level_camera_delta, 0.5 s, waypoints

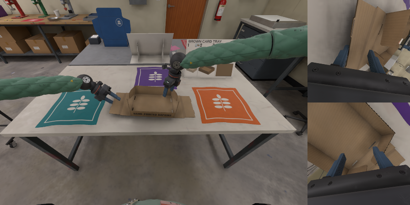R 93 488 574, -16 99 2, 62 8 78, 71. L -246 548 554, 71 71 -1, 71 -71 -1, 49. Base. Head 0 45. Camera 587, 0 71 70, 100 0 0

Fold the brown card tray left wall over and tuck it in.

R477503487507463505510 L500500500500500500499 B500500500 E500499
